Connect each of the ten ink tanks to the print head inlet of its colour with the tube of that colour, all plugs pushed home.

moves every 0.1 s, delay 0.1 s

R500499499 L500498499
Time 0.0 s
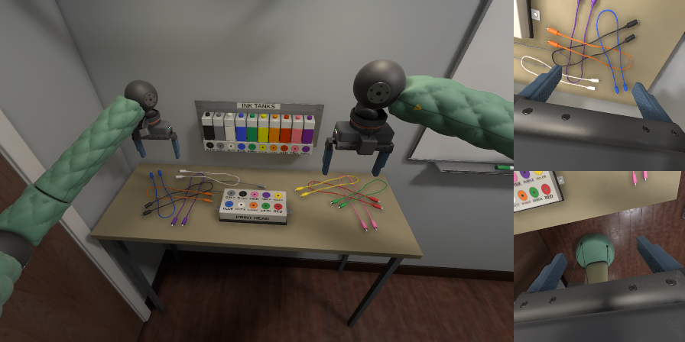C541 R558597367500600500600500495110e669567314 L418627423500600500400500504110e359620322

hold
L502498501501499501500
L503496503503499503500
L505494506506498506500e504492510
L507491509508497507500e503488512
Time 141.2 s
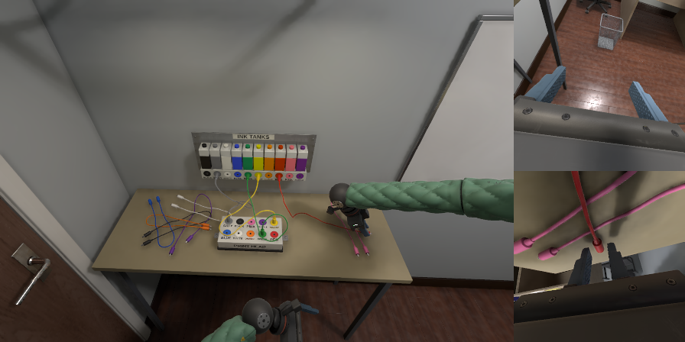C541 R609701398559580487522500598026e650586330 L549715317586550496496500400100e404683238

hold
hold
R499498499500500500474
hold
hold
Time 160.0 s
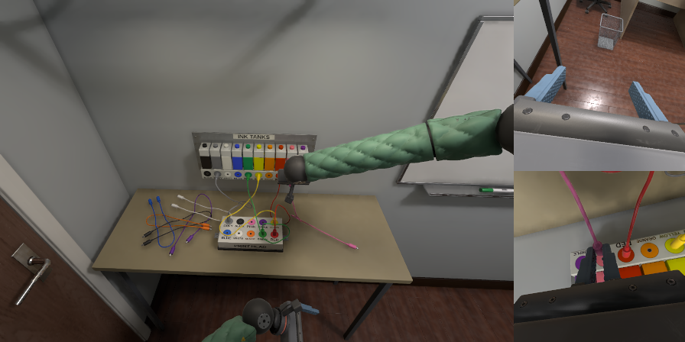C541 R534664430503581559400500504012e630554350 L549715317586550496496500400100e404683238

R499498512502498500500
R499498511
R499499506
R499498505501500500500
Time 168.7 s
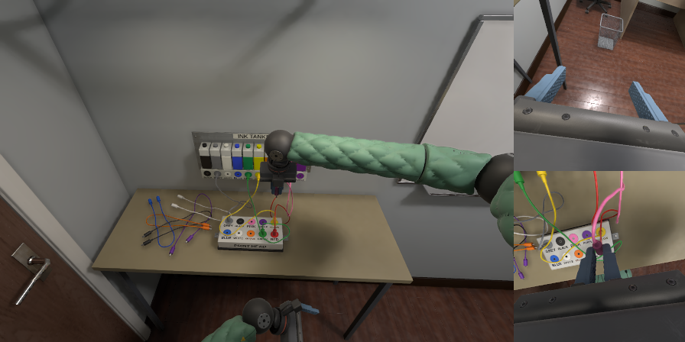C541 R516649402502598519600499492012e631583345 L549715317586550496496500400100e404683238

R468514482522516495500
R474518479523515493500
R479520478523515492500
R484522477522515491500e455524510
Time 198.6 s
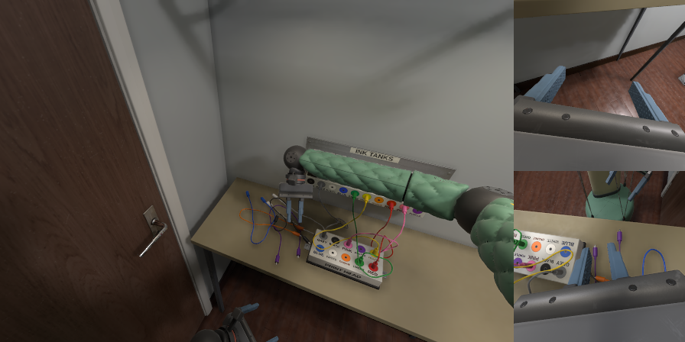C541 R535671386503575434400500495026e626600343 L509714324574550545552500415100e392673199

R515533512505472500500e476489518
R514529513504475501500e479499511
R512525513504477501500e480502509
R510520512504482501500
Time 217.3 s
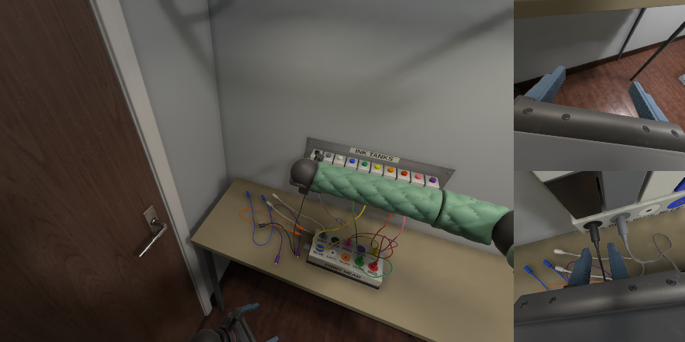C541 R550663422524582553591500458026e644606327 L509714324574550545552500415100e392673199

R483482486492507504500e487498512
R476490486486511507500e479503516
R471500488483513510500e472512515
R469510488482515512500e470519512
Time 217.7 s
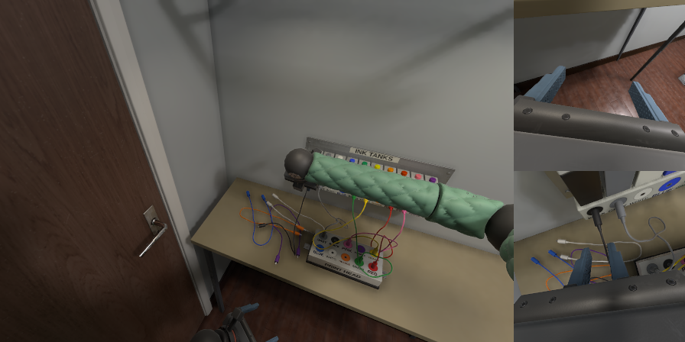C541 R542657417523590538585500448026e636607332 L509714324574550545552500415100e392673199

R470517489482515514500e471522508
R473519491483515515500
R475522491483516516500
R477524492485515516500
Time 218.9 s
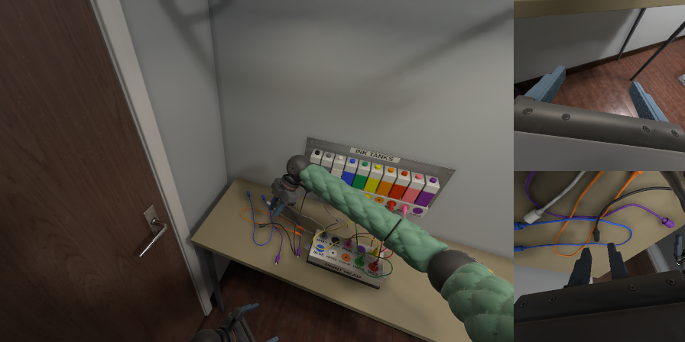C541 R515686409455587482536500407026e619641319 L509714324574550545552500415100e392673199

R495509498498506508500
R496505499499503505500
R498501500500502503500
R499500499
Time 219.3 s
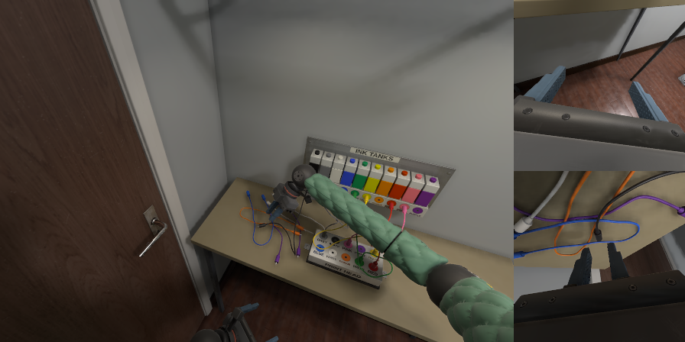C541 R513690409444581483529500404026e618645316 L509714324574550545552500415100e392673199

hold
hold
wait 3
R501499499
hold
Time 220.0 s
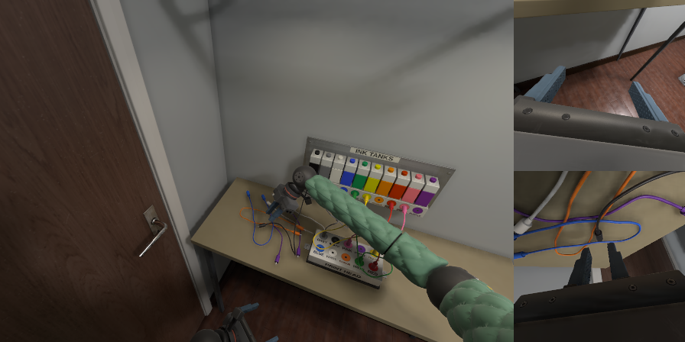C541 R513690409443581484528500404026e618645315 L509714324574550545552500415100e392673199

hold
hold
R492503496500502498492
R485509494501504496500
R483515494501504495500
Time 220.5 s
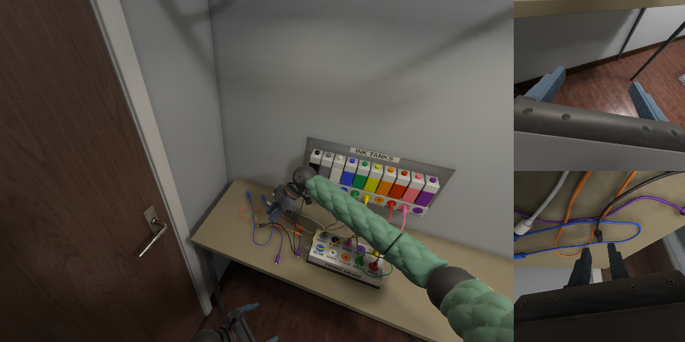C541 R512691409444581484527500404026e618645315 L509714324574550545552500415100e392673199

R487516496502504495500
R491515497501503497500
R495512497
R498508499500501500500
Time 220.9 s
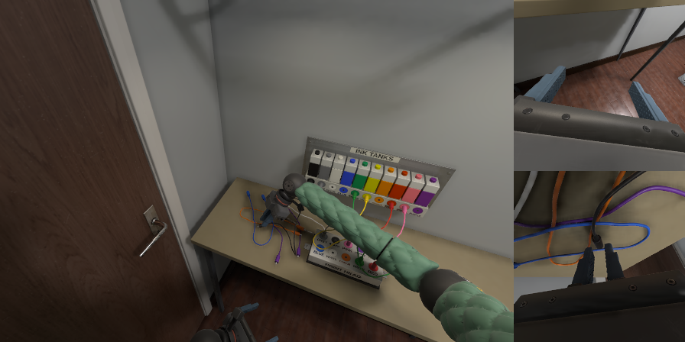C541 R507699407449585488521500402018e614648315 L509714324574550545552500415100e393673199

R500505499
L500499499
R500499499
R499498499501500500482
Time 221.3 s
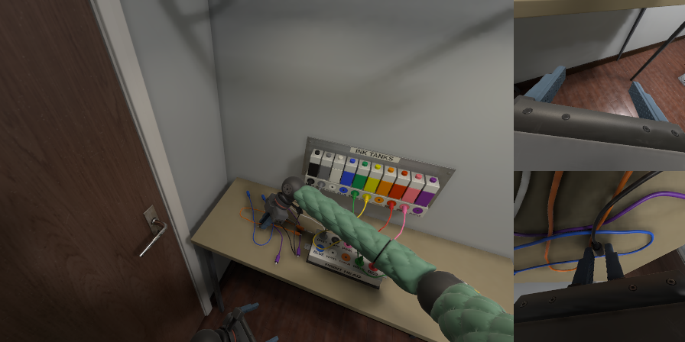C541 R506701407448585489521500402018e613649314 L509714324574550545552500415100e392673199

hold
hold
hold
hold
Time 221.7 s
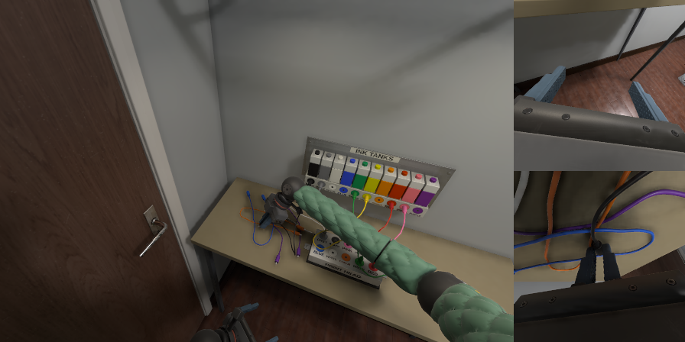C541 R506701407448585490521501402012e613649314 L509714324574550545552500415100e392673199

hold
R502487499
R505475499500498499500
R510463499500495497500e509482513
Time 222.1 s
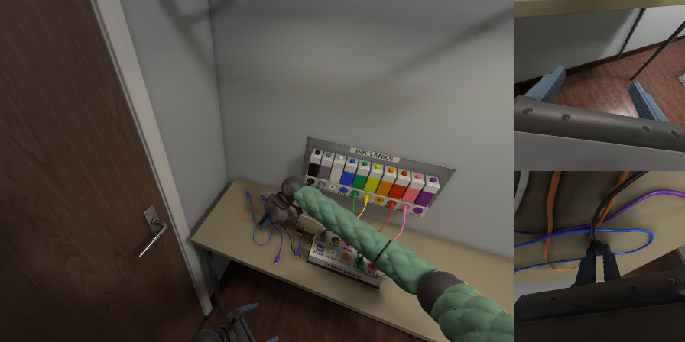C541 R507698407449585490521501402012e615647315 L509714324574550545552500415100e392673199

R515456497501491496500e513477517
R523452497502488494500
R528452496502486492500
R532452496503486490500
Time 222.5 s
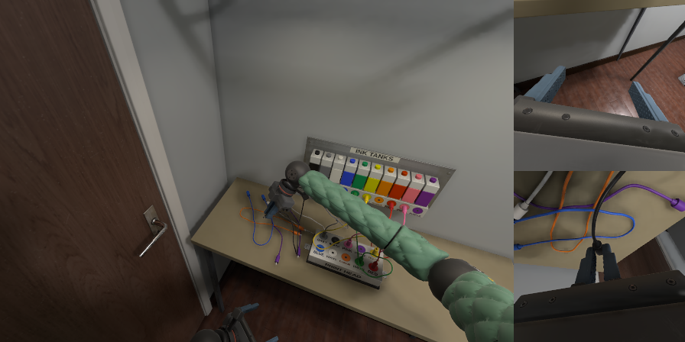C541 R513683406455588486532501405012e620640319 L509714324574550545552500415100e392673199

R535455495505486488500
R539457494507486487500
R542460492508486486500
R544464489509486485500e530465503
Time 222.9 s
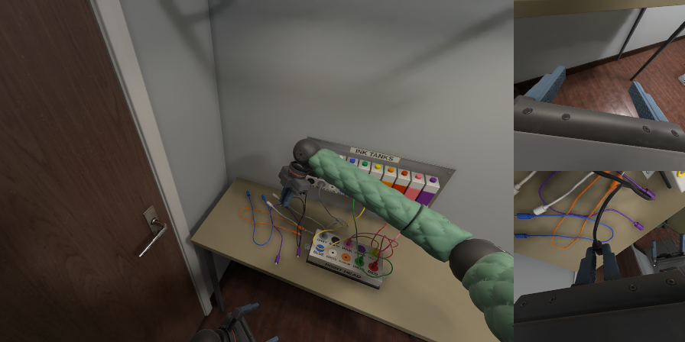C541 R529662404476596486553501415012e633623324 L509714324574550545552500415100e392673199

R545468486511487484500
R545475482513487484500
R544482477515487483500
R538493472515488483500
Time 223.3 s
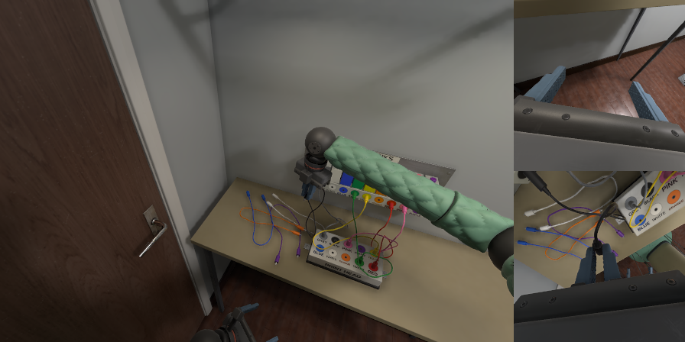C541 R549650398500600501569501427012e649611319 L509714324574550545552500415100e392673199

R533502468517488483500
R525510467518489484500
R518516467519489485500
R510520470520489486500e516501477
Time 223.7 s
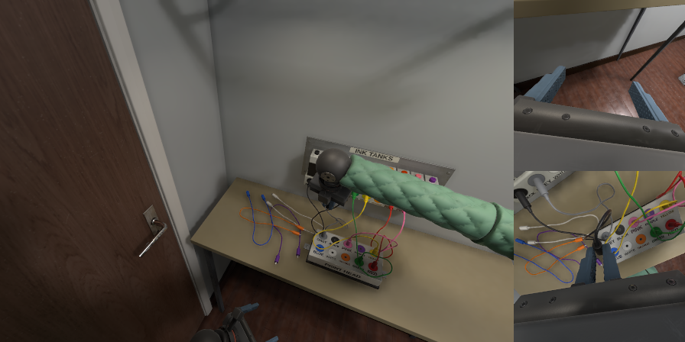C541 R561651387519595525579500439012e659607310 L509714324574550545552500415100e392673199

R506522472521490486500e512505479
R503523475522490487500e508508481
R501524479522490488500
R502526488520492490500
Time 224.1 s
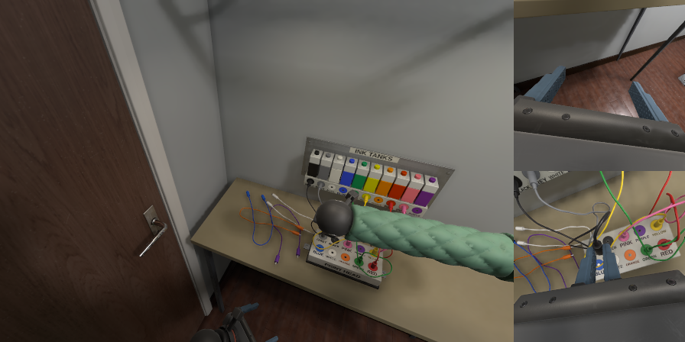C541 R565663374531575559588500453012e665611299 L508715324574550545552500415100e392673200

R503527499516494492500
R506527509509496495500
R508524514e499503499
R507519514501500500500e499500502
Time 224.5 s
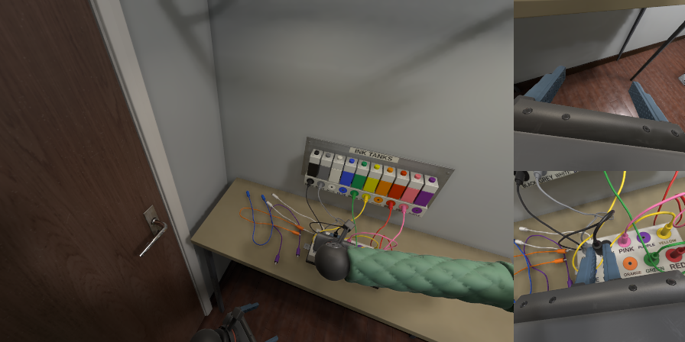C540 R566673375532559574592500460012e665615296 L508714325574550545552500415100e392673200

R506515511
R504510506
R502506503
R500501501
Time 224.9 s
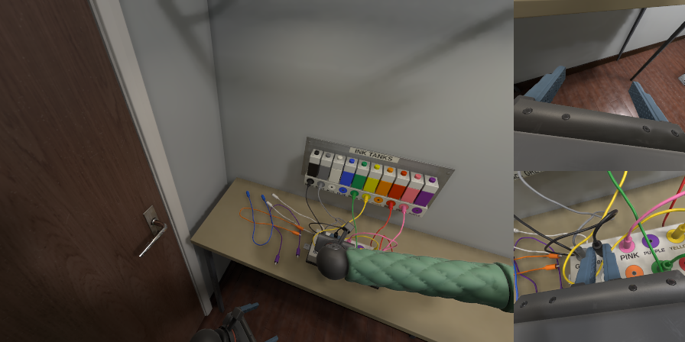C541 R570681380532558574592500460012e664616295 L508715324574550545552500415100e392673200

hold
hold
hold
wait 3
R503505504499500500500
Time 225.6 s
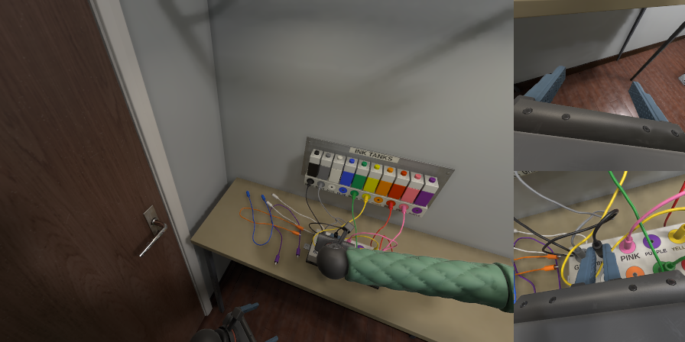C541 R570681380532559574592500460012e664616295 L508715325574550545552500415100e392673200

R507510508498500500500
R506510506
R502506502
R499505500
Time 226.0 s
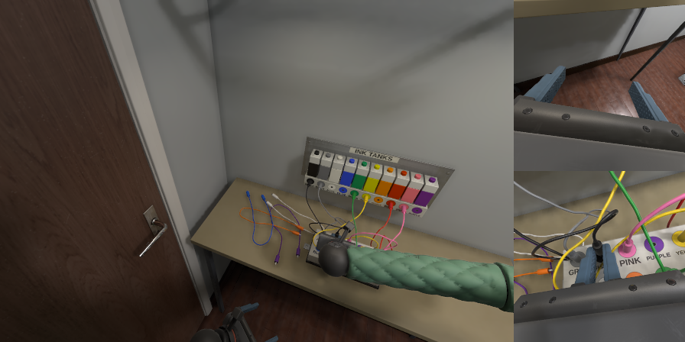C541 R572686383532560573592499460012e664616295 L508715325574550545552500415100e392673200

R498505499
R499508498499500500500e498501503
R499510498497500501500
R499508498
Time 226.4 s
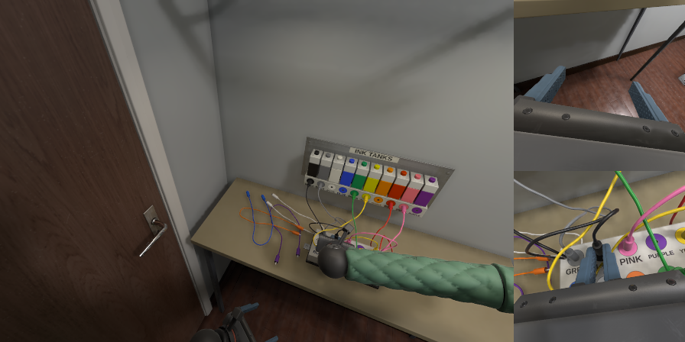C540 R572688383532560573592499460012e664617296 L508714325574550545552500415100e392673200

R499507498
hold
hold
R499507498
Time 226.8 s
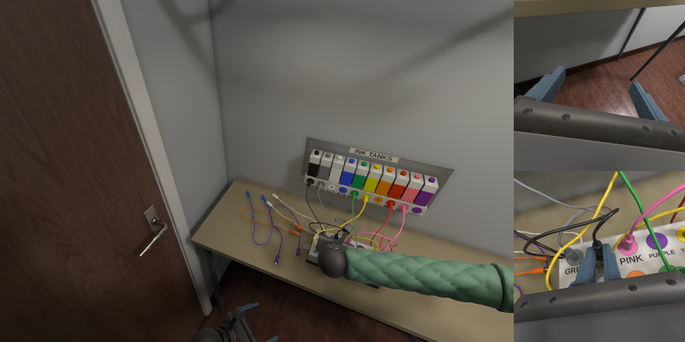C540 R572688383532560573592499460012e664617296 L509715325574550545552500415100e392673201

R500508498
hold
hold
R500503499498500501500
R500499499500500500500
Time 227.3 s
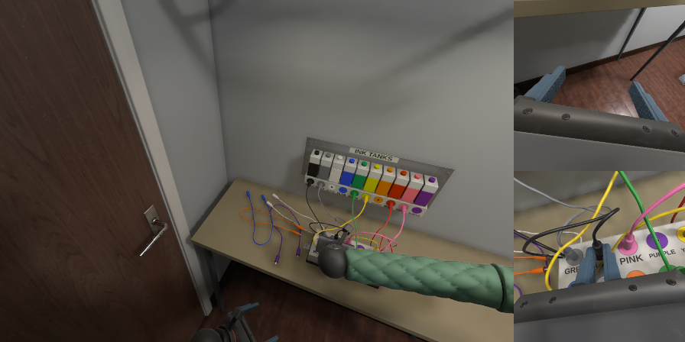C540 R572689383532560573592499460012e664617296 L509715325574550545552500415100e392673201

R500498499
R500498499500500500510
R500498499500500500507
hold
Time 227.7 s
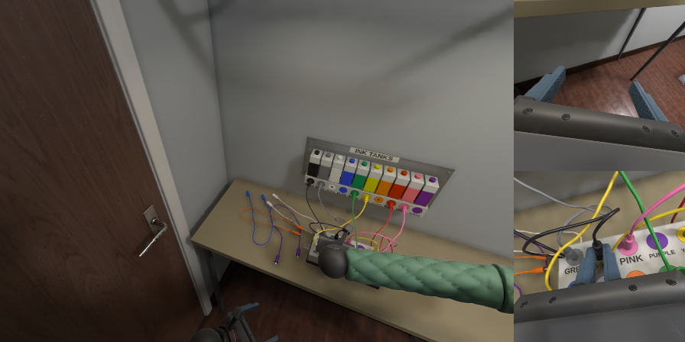C541 R572688383532560573592499460021e664617295 L509714325574550545552500415100e392673200

hold
R499497499
R499488499
R499479499
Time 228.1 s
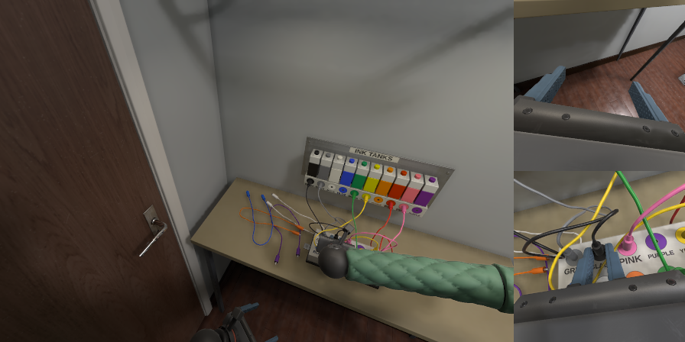C541 R572687383532560573592499460019e664616295 L508714325574550545552500415100e392673200

R499477501e503490504
R500481503e501491506
R500489504
R500496503
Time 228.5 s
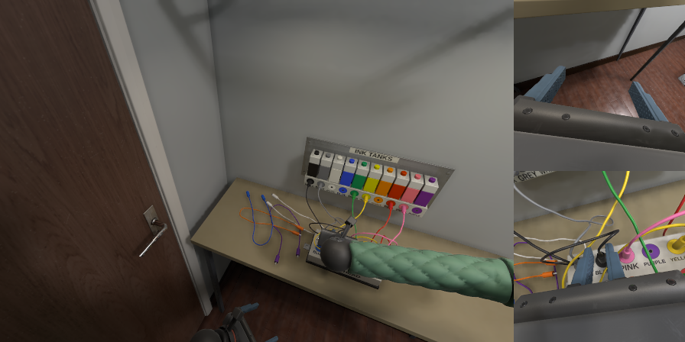C541 R573680384532560573592499460019e666613296 L508715325574550545552500415100e392673200

R500498502
hold
R499498499500500500490
hold
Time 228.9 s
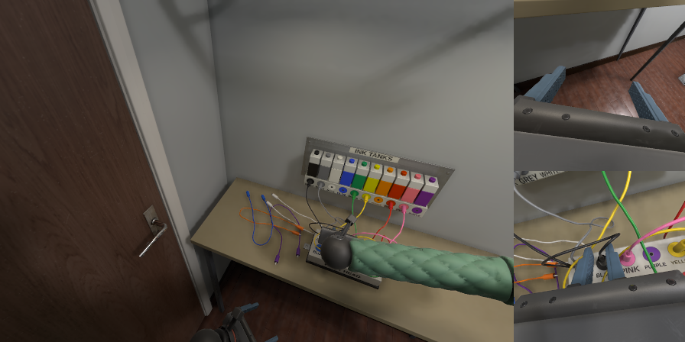C541 R573680385532560573592499460019e666613296 L508714325574550545552500415100e392673200

hold
hold
hold
R499502499
R499506499
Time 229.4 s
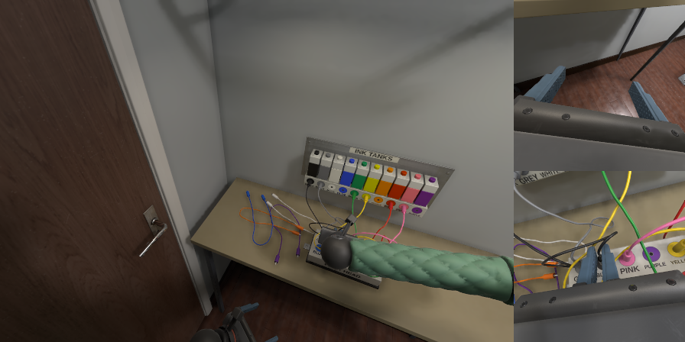C541 R573680385532560573592499460009e666613296 L508714325574550545552500415100e392673200

R499510499
R499512499499500501500
R499511498498500501500
R499514497497500501500
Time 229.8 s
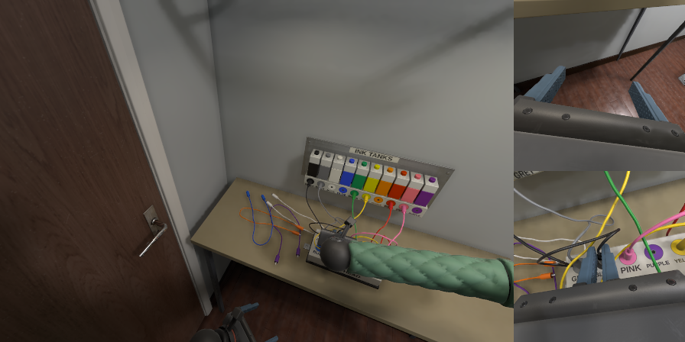C540 R573683385532561573592500460009e665614296 L508715325574550545552500415100e392673200

R499513498
hold
hold
hold
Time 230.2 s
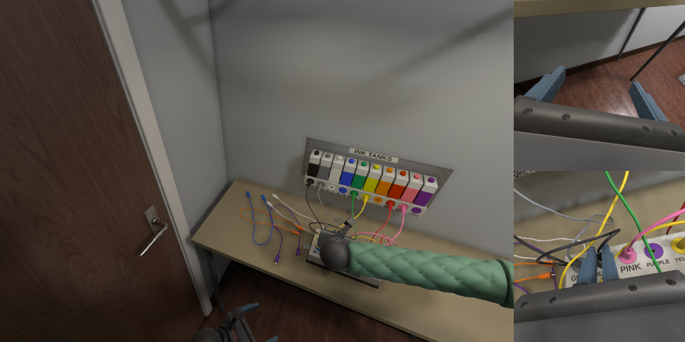C540 R573683386532560573592499460009e665615297 L509715326574550545552500415100e392673202

R499506498498500500500e500499502
R500499499499500500500e501497502
R499498499
R499498498499500500517
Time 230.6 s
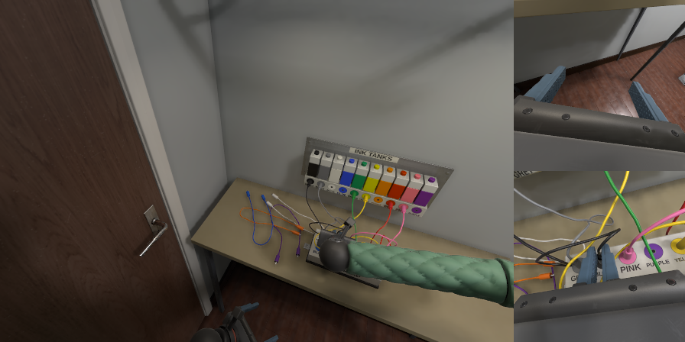C540 R573683385533560573592499460009e665614297 L509715325574550545552500415100e392673201

hold
hold
hold
R499497498
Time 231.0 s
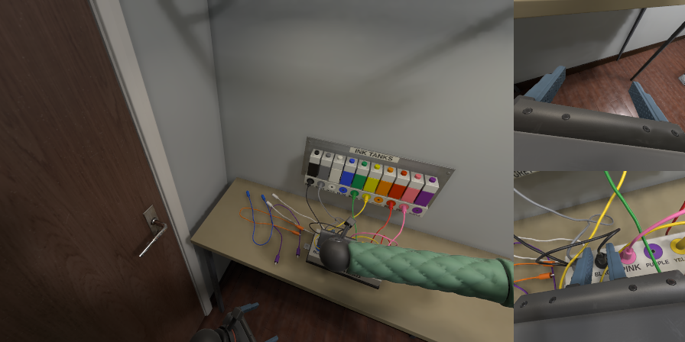C541 R573682384533560573592499460026e665614296 L508714325574550545552500415100e392673200

R497492495
R495486491
R493479490500499500500
R491474493500498501500e502492504
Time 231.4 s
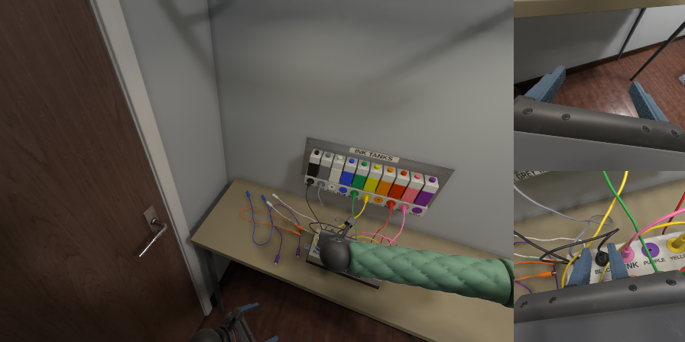C541 R572679382533560573592499460026e666613295 L508714324574550545552500415100e392673200

R484469500499496501500e500489511
R475466509497493501500e497488517
R467470521496490501500e489491524
R462476530496488501500e484493529
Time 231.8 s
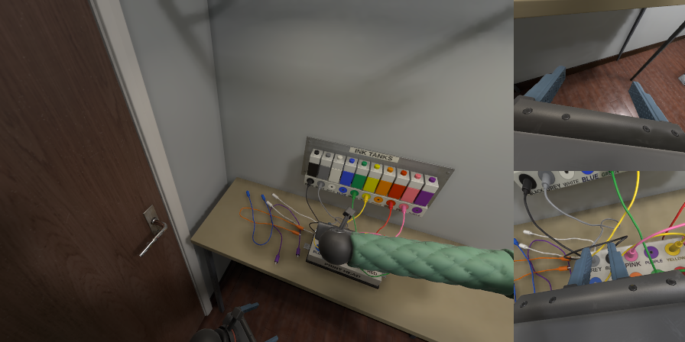C540 R564666384526563573595499467026e664609302 L508714325574550545552500415100e392673200

R459484535496488501500e479496532
R459490537496488501500e476497533
R459497538495488501500e474499532
R459501539495488501500e472499532
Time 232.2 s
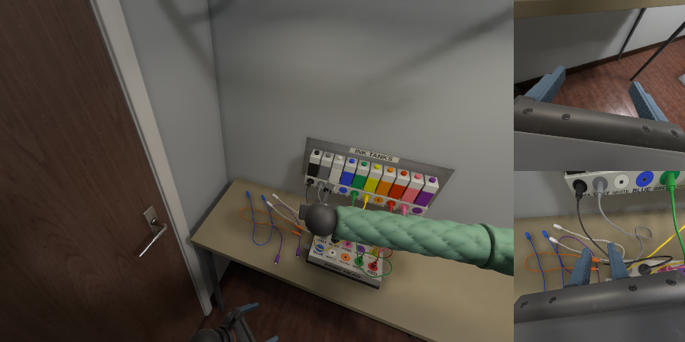C541 R547661399512568573599499485026e655607315 L509714324574550545552500415100e392673200

R460507538495488501500e471500530
R461511537495488501500e470501529
R462516537496488501500e469502528
R465520535496488500500e468502526
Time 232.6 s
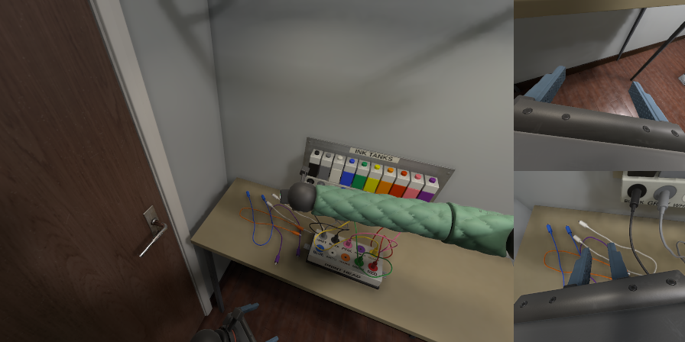C541 R531665416499573568600499502026e643607328 L509714324574550545552500415100e392673199

R467524534495488500500e467503524
R468528532495488500500e465504523
R473531527496489500500e468506519
R478531522497490499500e471506516
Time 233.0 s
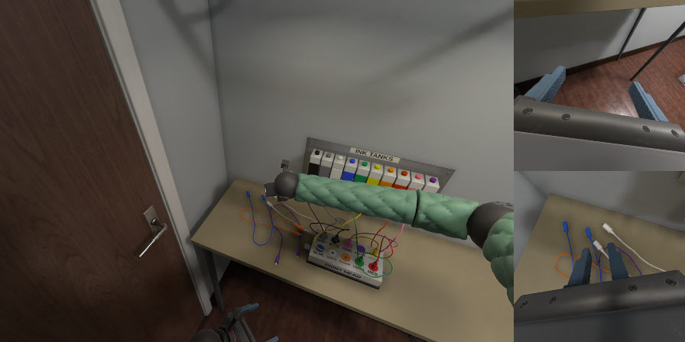C541 R517676430488578562598500519026e630609336 L509714324574550545552500415100e392673199

R484528516497492499500
R489523511497494500500
R494517507498495500500
R497511503
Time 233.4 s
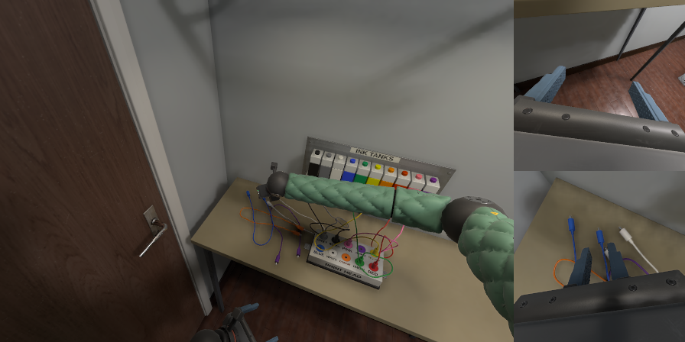C541 R511688437482581556595500530026e622610340 L509714324574550545552500415100e393673199

R500505500500499500500
hold
hold
hold
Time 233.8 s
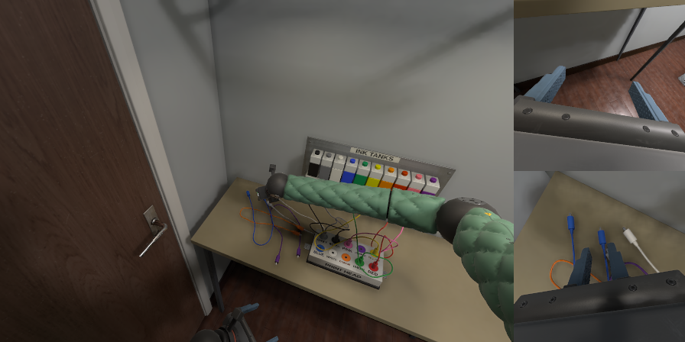C541 R510690438481581556595500532026e622611340 L509714324574550545552500415100e392673199

hold
hold
R501499499
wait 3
R499502504
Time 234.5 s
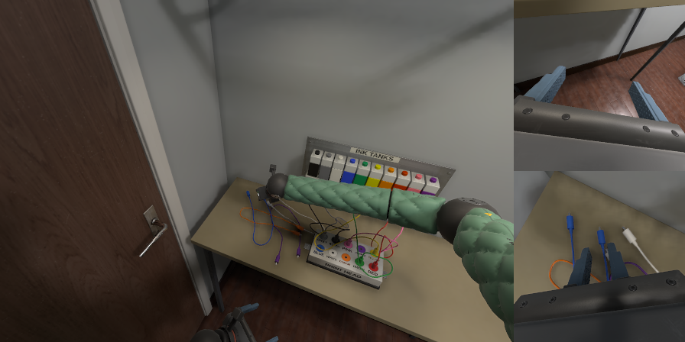C541 R510690438481581556595500532026e622611340 L509714324574550545552500415100e392673199

R498507510500501500500
R497511514499501499500
R496513513499501499500e481503508
R497513510500502500500e483504506
